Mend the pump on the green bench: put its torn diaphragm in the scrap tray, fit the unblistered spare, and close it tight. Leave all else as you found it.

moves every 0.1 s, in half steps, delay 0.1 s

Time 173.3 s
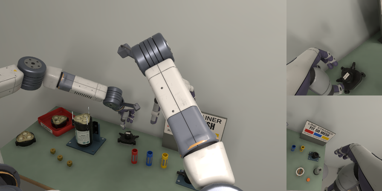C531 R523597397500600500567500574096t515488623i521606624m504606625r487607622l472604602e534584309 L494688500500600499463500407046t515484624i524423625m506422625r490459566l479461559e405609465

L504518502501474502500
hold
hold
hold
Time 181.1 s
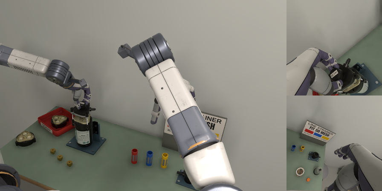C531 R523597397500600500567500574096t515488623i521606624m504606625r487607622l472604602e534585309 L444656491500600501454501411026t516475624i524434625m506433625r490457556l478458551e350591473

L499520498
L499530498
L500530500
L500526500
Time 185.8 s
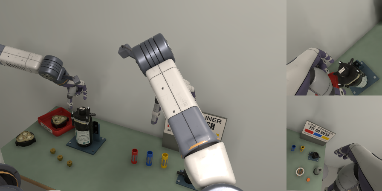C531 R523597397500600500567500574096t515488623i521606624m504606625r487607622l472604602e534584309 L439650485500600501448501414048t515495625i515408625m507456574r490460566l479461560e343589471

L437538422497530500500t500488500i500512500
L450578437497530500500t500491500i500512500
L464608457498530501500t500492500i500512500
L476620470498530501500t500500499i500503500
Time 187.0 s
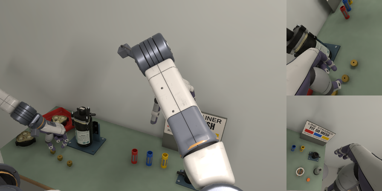C531 R523597397500600500567500574096t515488623i521606624m504606625r487607622l472604602e534584309 L421696464500600500412500453013t515473624i516434625m506456574r490460566l478461559e329605466

L500500500
hold
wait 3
L500500503
hold
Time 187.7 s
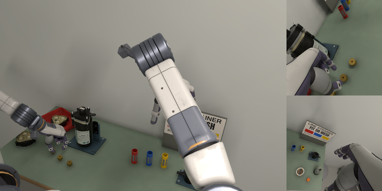C531 R523597397500600500567500574096t515488623i521606624m504606625r487607622l472604602e534584309 L421697464500600500412500453016t515475625i515432625m506456574r490460566l478461560e329606466

hold
hold
L501516502
L502532503
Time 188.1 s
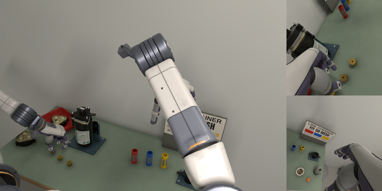C531 R523597397500600500567500574096t515488623i521606624m504606625r487607622l472604602e534584309 L421697464500600500412500453016t515475625i515432625m506456574r490460566l478461560e329606466

L501544502
L501546502
L501544502
L501536502t500494500i500504500e519516506
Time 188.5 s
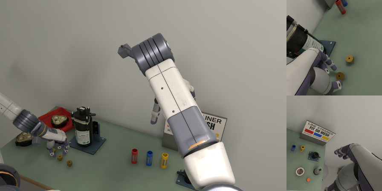C531 R523597397500600500567500574096t515488623i521606624m504606625r487607622l472604602e534584309 L422706464500600500412500453016t515475625i515432625m506456574r490460566l478461560e332609467

L500522500500498500500
L500508500500496500500t500495500i500504500
Lt500496499l501500499
Lt501490497i502509498m500500498r500500498l501500498
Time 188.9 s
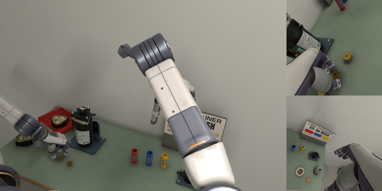C531 R523597397500600500567500574096t515488623i521606624m504606625r487607622l472604602e534585309 L422709465500600500412500452010t515470625i515435625m506456574r490460566l478461560e335612467

Lt502483494i503516494m500500497r500500497l501500497
Lt501482494i503519493m500500497r500500497
Lt501482494i502519493m500500497r500500497l501500497
L500490500m500500497r500500497
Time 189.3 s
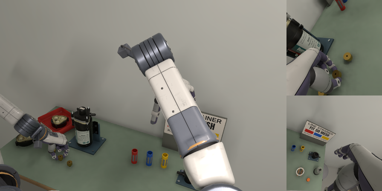C531 R523597397500600500567500574096t515488623i521606624m504606625r487607622l472604602e534585309 L422709465500600500412500452006t516468624i516437625m507456571r490460563l479461557e335612467

L499472498m500500497r500500497l500500498
L500444500500498500500m500500497r500500497l500500498
L500414500500494500500
L502396499500470500500m500500497r500499497l500499498e477462492
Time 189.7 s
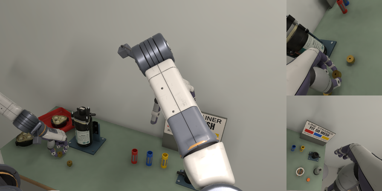C531 R523597397500600500567500574096t515488623i521606624m504606625r487607622l472604602e534585309 L422702465500600500413500451007t516468624i515437625m507456567r490460559l479461554e333609467

L502390496500432500500e501474502
L505390496500402500500m500500497e537484518
L508390501500390500500m500499498r499499499l500499499e569482531
L511392512500388500500e597474536
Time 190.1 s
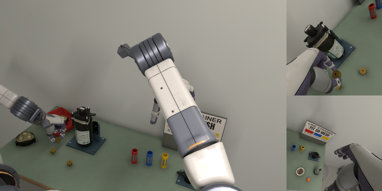C531 R523597397500600500567500574096t515488623i521606624m504606625r487607622l472604602e534584309 L422681464501600500445500417007t516468624i515437625m507456564r490459557l479460552e332604467

L516396526501386502500
L520404542501386502500r500498499l500499499
L526414560500386503500e607464519
L531428574500386503500e606440510
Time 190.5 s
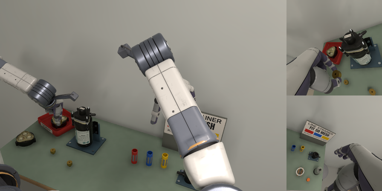C531 R523597397500600500567500574096t515488623i521606624m504606625r487607622l472604602e534585309 L425661470501600500517500401007t516468624i515437625m507455563r490457556l478458551e350599473

L535438586500386503500e605408498
L532464583501400502500e596414490
L527498572503428500500e576450490
L519532548502458499500e551492495
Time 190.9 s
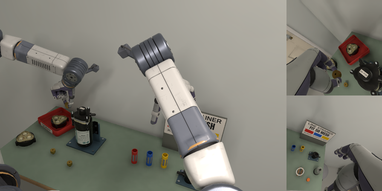C531 R523597397500600500567500574096t515488623i521606624m504606625r487607622l472604602e534585309 L431652485500600500577500437007t516468624i515437625m507455563r490457556l478458551e369585473

L509546526
L500540507
L498522501
hold
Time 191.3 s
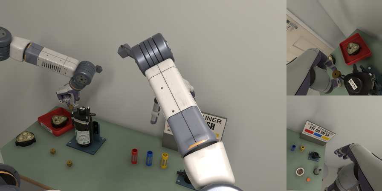C531 R523597398500600500567500574096t515488623i521606624m504606625r487607622l472604602e534584309 L433659490500600500585500447007t516468624i515437625m507455563r490457556l478458551e376585473

hold
hold
L500502500
L501504502
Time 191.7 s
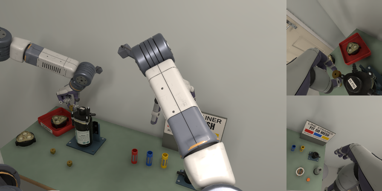C531 R523597397500600500567500574096t515488623i521606624m504606625r487607622l472604602e534584309 L433659490500600500584500446007t516468624i515437625m507455563r490457556l478458551e377585473

L501508502
L500512500
L500514500
L500514500
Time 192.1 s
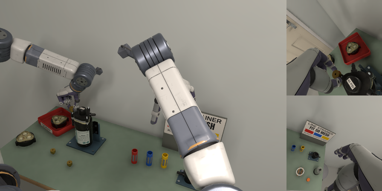C531 R523597397500600500567500574096t515488623i521606624m504606625r487607622l472604602e534584309 L433661490500600500584500446007t516468624i515437625m507455563r490457556l478458551e377586473

L500510500
L500506500
hold
hold
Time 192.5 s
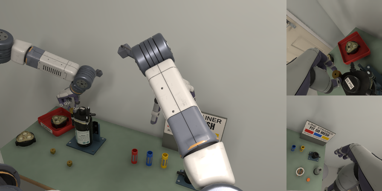C531 R523597397500600500567500574096t515488623i521606624m504606625r487607622l472604602e534584309 L433663490500600500584500446007t515468624i515437625m507455563r490457556l478458551e377587473

L500502500500546500500
L500502500500594500500t501480493i504519493e444480501
L500500500500624500500
L498500501500628500500e400482495
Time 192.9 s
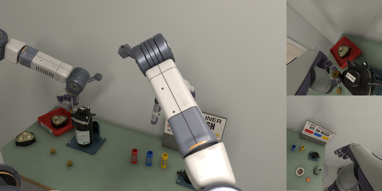C531 R523597397500600500567500574096t515488623i521606624m504606625r487607622l472604602e534585309 L433663490500600500557500418007t515468624i516437625m507455563r490457556l478458551e372586473

L500502500500628500500t502479493i502521492e384510492
L500502500500628500500t503477492i502522491
L500502500500624500500
L500500500500618500500t504479492i503520492
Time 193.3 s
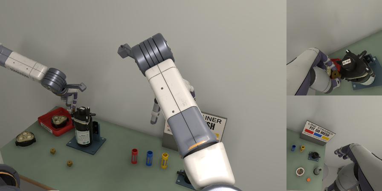C531 R523597397500600500567500574096t515488623i521606624m504606625r487607622l472604602e534585309 L433663490499600500475500403007t514468624i516438625m507455563r490457556l478458551e351586472

L500500500500604497500t504480493i502520493
L502502499499588498500
L502502499499578498500t502480493i503519493e472498488
L502502499500574500500t501482494i503518494
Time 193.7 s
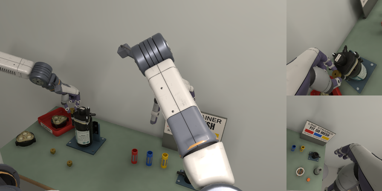C531 R523597397500600500567500574096t515488623i521606624m504606625r487607622l472604602e534585309 L433663490500600500420500440007t516468624i515437625m507455563r490457556l478458551e335590468

L502500499500572500500t501483494i502517494e490508497
L502502499500570500500t501484495i502516495
L502502499500568500500t502485495
L502500499499572498500t501485495i502515495
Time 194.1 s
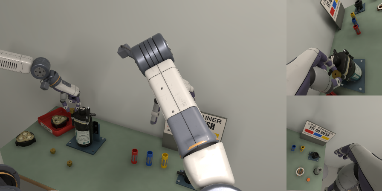C531 R523597397500600500567500574096t515488623i521606624m504606625r487607622l472604602e534585309 L433663490500600500401500483007t516468624i515437625m507455563r490457556l478458551e333591467

L502502499500578500500t501486495i502514495
L502502499500582500500
L500502497500592500500
L500500497500608500500t501481494i503517494
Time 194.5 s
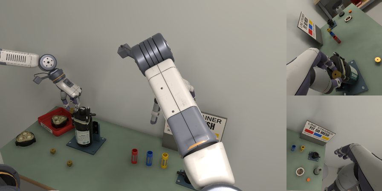C531 R523597397500600500567500574096t515488623i521606624m504606625r487607622l472604602e534585309 L433663490500600500406500534007t516469624i515438625m507455563r490457556l478458551e338595469

L500500497500622500500t502477492i504521492e602514525
L502500499500626500500t502476491i504522491
L500500497498628501500e623502513
L500500497498628501500t502477492i503521492
